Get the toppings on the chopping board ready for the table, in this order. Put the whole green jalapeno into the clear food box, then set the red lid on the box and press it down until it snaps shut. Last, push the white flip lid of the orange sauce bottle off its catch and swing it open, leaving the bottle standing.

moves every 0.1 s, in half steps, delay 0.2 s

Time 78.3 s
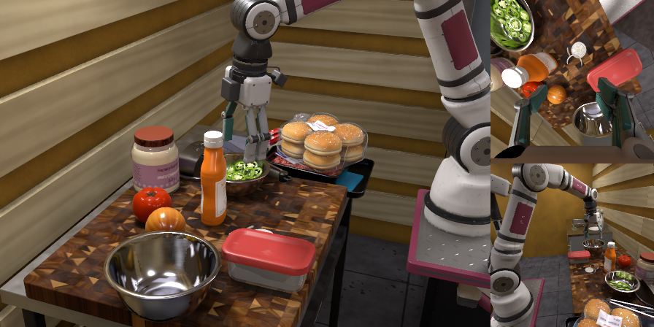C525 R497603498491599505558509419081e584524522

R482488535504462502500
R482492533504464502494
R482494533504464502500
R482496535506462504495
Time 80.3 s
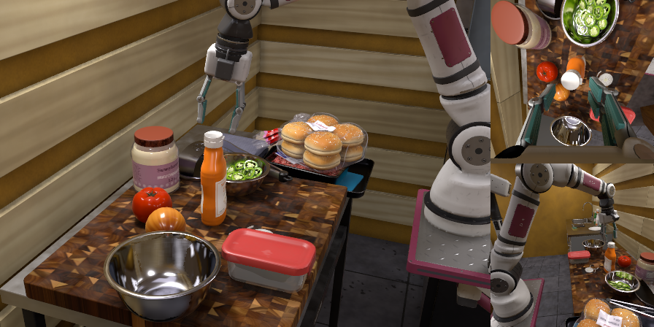C525 R486600521483598503597518485058e582525534

R500512498
R498524500500502500500
R496528500
R496526498
R496526500
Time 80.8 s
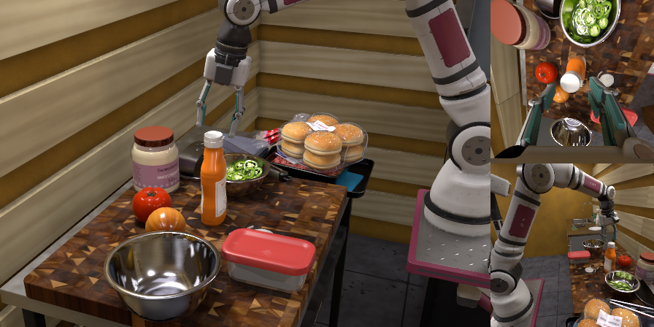C525 R485603521483598503597517484058e581525534

R498524500500502500500
R500514498
hold
hold
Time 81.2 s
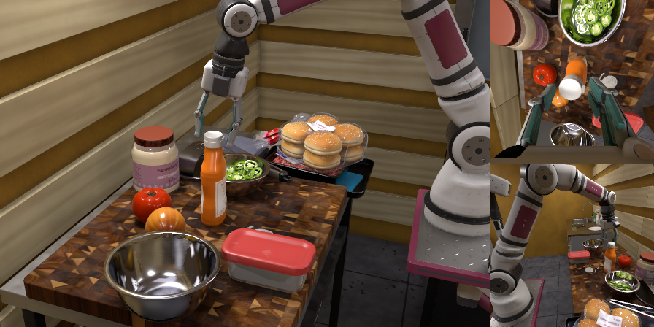C525 R484609522483599503597517483058e579527534

R500500496502500500473
hold
R502500498500500500500
hold
hold
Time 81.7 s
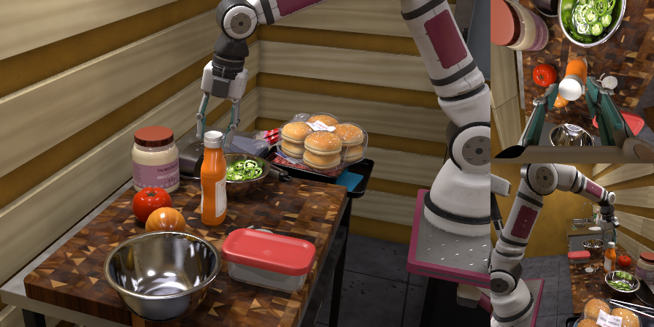C525 R484609521483598504597517483043e579527534

hold
R498496498499500486500
R496494498496500470500
R494492498494500466500
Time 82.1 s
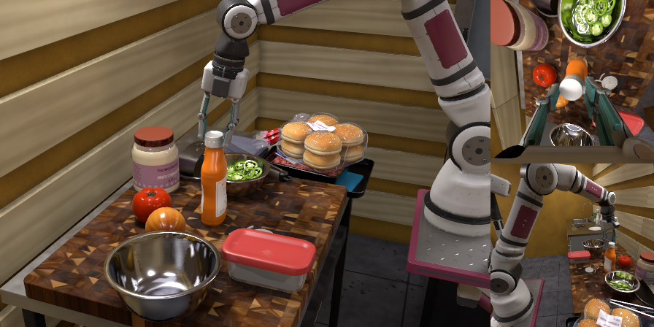C525 R484609522483598503597518483042e579527534

R496494496494500466500
R496494498494500470500
R498496498496500476500
R498498498495500480500
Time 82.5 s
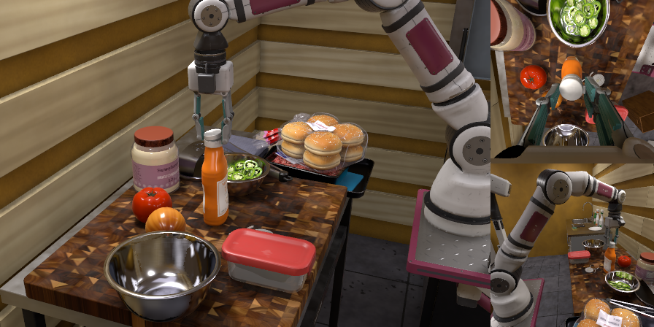C525 R483607522507600500598493483042e565536536

R496498498497500480515
R498498498497500488500
R502500496498500496500
hold
